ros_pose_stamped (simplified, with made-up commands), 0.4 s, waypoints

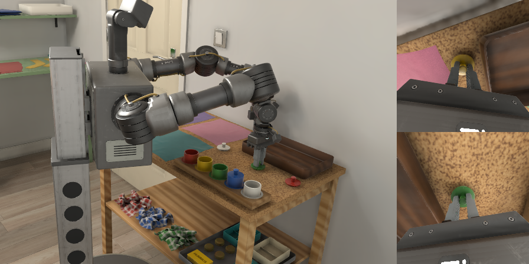R 566 -85 26, 0 0 -100, -92 -40 0, 17. L 682 180 25, 0 0 -100, -11 -99 0, 17. Base. Camera -124 -1337 687, 31 88 -36, 95 -31 6
right_pose: {position: {x: 0.5656, y: -0.0854, z: 0.0257}, orientation: {x: 0.837, y: -0.547, z: -0.001, w: 0.001}}
right_gripper: {position: 0.0167}
left_pose: {position: {x: 0.6820, y: 0.1799, z: 0.0253}, orientation: {x: -0.999, y: 0.054, z: 0.001, w: 0.000}}
left_gripper: {position: 0.0168}
base: {forward: 0.0000, left: 0.0000, turn_left: 0.000}

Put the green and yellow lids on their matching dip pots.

right_pose: {position: {x: 0.5612, y: -0.0878, z: 0.0794}, orientation: {x: 0.838, y: -0.546, z: 0.001, w: 0.000}}
right_gripper: {position: 0.0142}
left_pose: {position: {x: 0.6821, y: 0.1801, z: 0.0251}, orientation: {x: -0.999, y: 0.050, z: 0.002, w: -0.001}}
left_gripper: {position: 0.0147}
base: {forward: 0.0003, left: 0.0000, turn_left: 0.000}
